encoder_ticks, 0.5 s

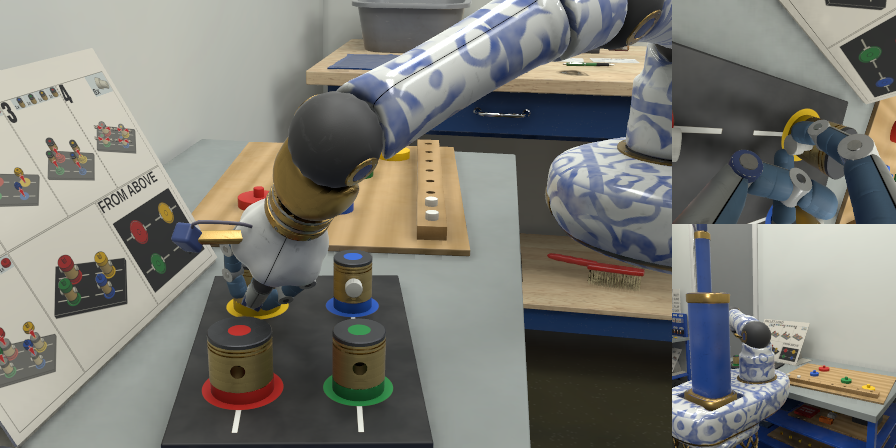R joints -67 76 -36 44 -2 71 144, 538 407 49, 43 -44 -79, -8 -89 45, 26, tips 0 29 102, 15 8 148, -15 9 148. Torso joints 580. Base. Camera 314 1125 399, 18 -92 -34, -98 -19 0
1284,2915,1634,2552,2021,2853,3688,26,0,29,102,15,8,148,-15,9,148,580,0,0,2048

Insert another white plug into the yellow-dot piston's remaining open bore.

1284,2936,1623,2533,2005,2880,3685,11,0,29,102,8,6,146,-9,7,146,580,0,0,2048
